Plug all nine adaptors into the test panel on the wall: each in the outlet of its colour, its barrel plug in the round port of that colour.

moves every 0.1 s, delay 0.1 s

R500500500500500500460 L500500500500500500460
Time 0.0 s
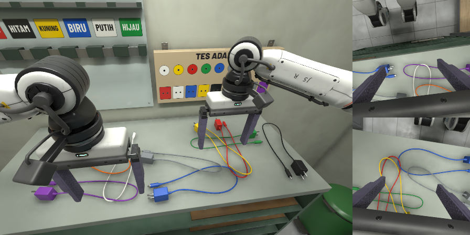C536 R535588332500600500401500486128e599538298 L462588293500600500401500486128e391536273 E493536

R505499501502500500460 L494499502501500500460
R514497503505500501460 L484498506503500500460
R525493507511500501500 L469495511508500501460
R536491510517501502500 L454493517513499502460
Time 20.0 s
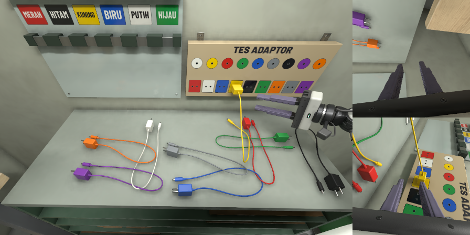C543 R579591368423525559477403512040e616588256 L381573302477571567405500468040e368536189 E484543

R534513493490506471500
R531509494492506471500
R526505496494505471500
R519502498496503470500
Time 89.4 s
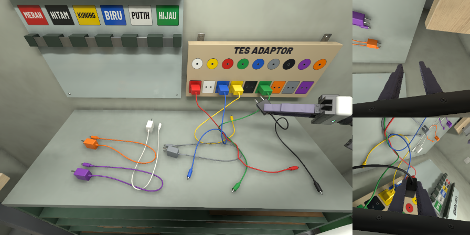C543 R570579345415528544453424456023e628507261 L381574303477571567405500468040e368537189 E484543

R506510525485513523500
R507511526485512523500
R507509528486511523500
R506507529487510522500
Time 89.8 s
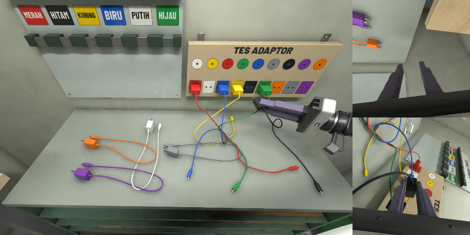C543 R572584357418510556478404484023e631522265 L381574303477571567405500468040e368537189 E484543

R505504530489507517500
R503501530493504511500
R500500525496502506500
R499500519
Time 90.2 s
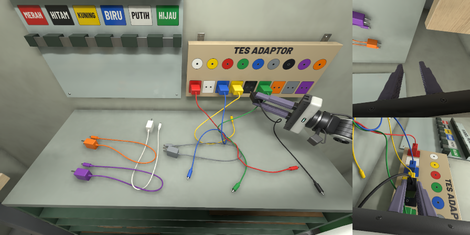C543 R573585369421500562500400499023e632540267 L381574303477571567405500468040e368537189 E484543

R500499511500501500500
hold
hold
hold
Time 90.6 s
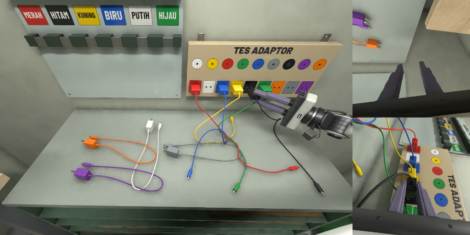C543 R573585373422500563501400500023e632546267 L381574303477571567405500468040e368537189 E484543

R499501502
R499501505
R500500508501500499500
R500500509
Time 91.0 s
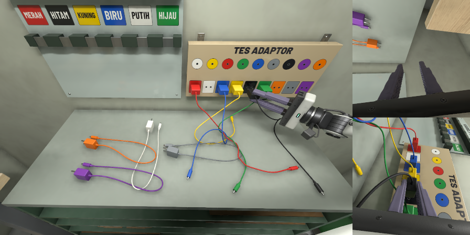C543 R573585375422500563500400500023e631547268 L381574303477571567405500468040e368537189 E484543

R500500510500500500500
R500500510
R500500507
hold
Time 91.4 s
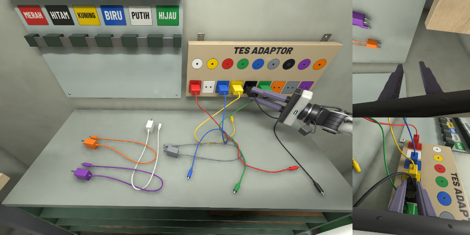C543 R573585378422500562500400500023e630551269 L381574303477571567405500468040e368537189 E484543

hold
hold
R500500505
R500500507
R500500509
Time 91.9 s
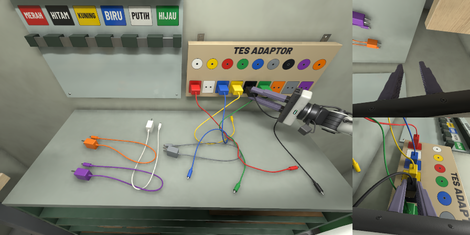C543 R573585379422500562500400500023e630552270 L381574303477571567405500468040e368537189 E484543

R500500509
R500500509
R500500511
R500500512
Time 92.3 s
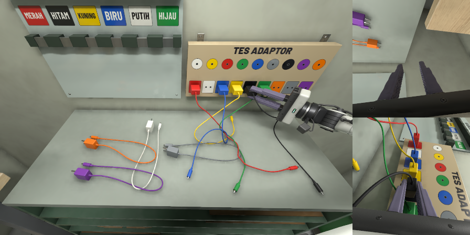C543 R573585381421500562500400500023e629554271 L381574303477571567405500468040e368537189 E484543

R500500514
R500500516
R500500517
R500500517
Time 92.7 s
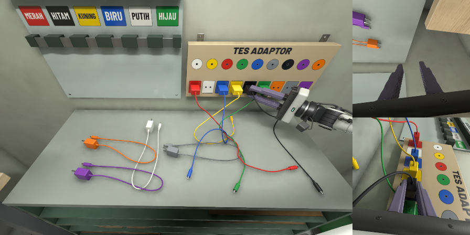C543 R573585382421500561500400500023e628556273 L381573303477571567405500468040e368537190 E484543

R500500519
R501500522
R500504504499500500500
hold
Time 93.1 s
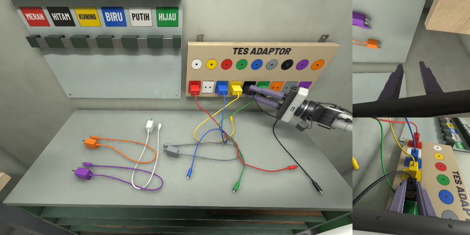C543 R573585383420500560500400500023e627557274 L381573303477571567405500468040e368537190 E484543

hold
L501500501
R500504505
L500501503
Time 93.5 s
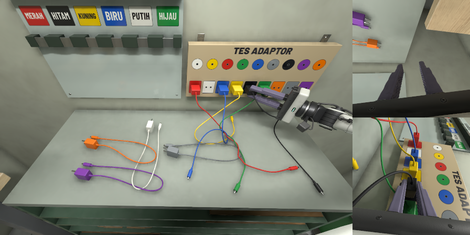C543 R573585382421499561500400499023e628556273 L381574303477571567405500468040e368537190 E484543

R500504504499501500517
R500504499
R500504495
L500500500
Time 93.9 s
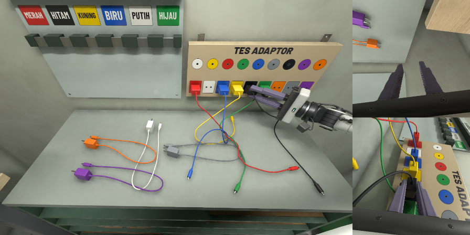C543 R573585381421499561500400499023e628555271 L381574303477571567405500468040e368537189 E484543

R500504495
hold
hold
R500504494
hold
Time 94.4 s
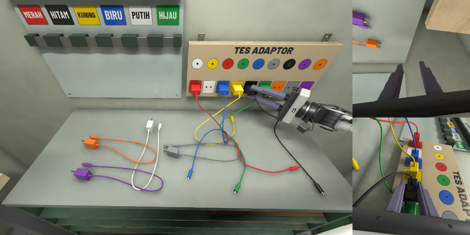C543 R573586380421500561500400500039e629554271 L381574303477571567405500468040e368537189 E484543

hold
R499500501500499500500
L500500499
hold
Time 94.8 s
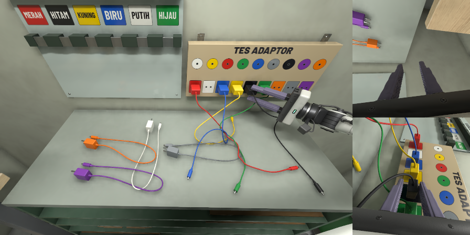C543 R573586380421500561500400500040e629554271 L381574303477571567405500468040e368537189 E484543

hold
R508500492
R516500483501500499500
R519497470504497495500
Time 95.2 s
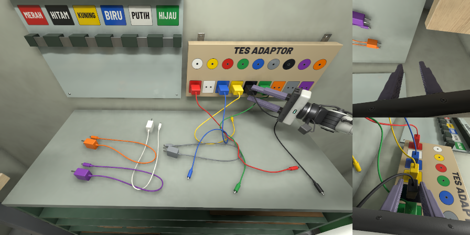C543 R574586379421500561500400500040e629553270 L381574303477571567405500468040e368537189 E484543

R516494458508494491500
R507489452513491487500
R497486451516489484500
R488485453518488484500
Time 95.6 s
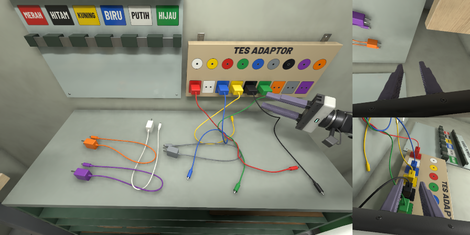C543 R581584362416504555488401488040e632535266 L381574303477571567405500468040e368537189 E484543

R481486455519487484500
R473491459520486485500
R468496462520486485500 L500500501
R467500465521486485500
